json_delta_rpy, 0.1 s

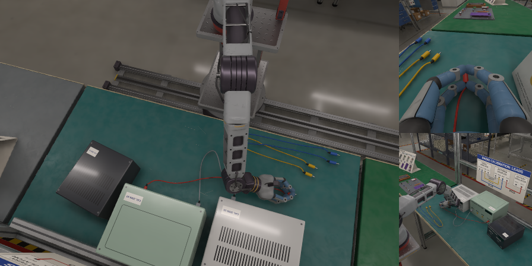R 769 397 28, -17 86 -48, 98 20 0, 0, tips 18 -4 146, 18 5 146, -18 8 147, -18 -8 146. Base. Camera 1059 192 1092, -37 -17 -91, -31 95 -6

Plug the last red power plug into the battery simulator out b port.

{"arm": {"thumb": {"thumb_x": 0.0, "thumb_y": 1.2, "thumb_z": -1.2}, "index": {"index_x": 0.0, "index_y": -2.0, "index_z": -1.0}, "middle": {"middle_x": 0.0, "middle_y": -2.2, "middle_z": -2.1}, "ring": {"ring_x": 0.0, "ring_y": 2.0, "ring_z": -2.0}}}
